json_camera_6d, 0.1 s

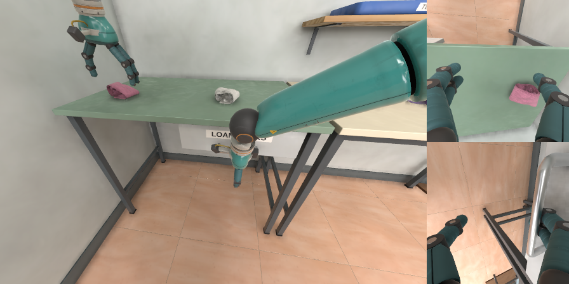R 83 89 497, 6 52 85, 14 -85 51, 101, tips 0 -59 145, 12 59 146, -12 59 146. L -317 -210 452, -13 70 70, -98 -19 1, 116, tips 0 67 145, 12 -66 146, -12 -66 147. Base. Head 9 36. Camera 359, 0 -81 -58
{"right": {"position": [0.083, 0.089, 0.497], "rotation": [-0.989, -0.088, 0.122, 0.139, -0.847, 0.513], "gripper": 0.101, "thumb": [0.000, -0.059, 0.145], "index": [0.012, 0.059, 0.146], "middle": [-0.012, 0.059, 0.146]}, "left": {"position": [-0.317, -0.210, 0.452], "rotation": [-0.145, 0.686, -0.713, -0.981, -0.192, 0.015], "gripper": 0.116, "thumb": [0.000, 0.067, 0.145], "index": [0.012, -0.066, 0.146], "middle": [-0.012, -0.066, 0.147]}, "base": [0.000, 0.000, 0.000], "head": [0.149, 0.621]}

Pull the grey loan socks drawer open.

{"right": {"position": [0.081, 0.098, 0.485], "rotation": [-0.989, -0.088, 0.122, 0.138, -0.847, 0.513], "gripper": 0.090, "thumb": [0.000, -0.060, 0.146], "index": [0.012, 0.059, 0.146], "middle": [-0.012, 0.059, 0.146]}, "left": {"position": [-0.317, -0.211, 0.452], "rotation": [-0.145, 0.686, -0.713, -0.981, -0.192, 0.015], "gripper": 0.116, "thumb": [0.000, 0.067, 0.145], "index": [0.012, -0.067, 0.146], "middle": [-0.012, -0.066, 0.147]}, "base": [0.000, 0.000, 0.000], "head": [0.148, 0.621]}
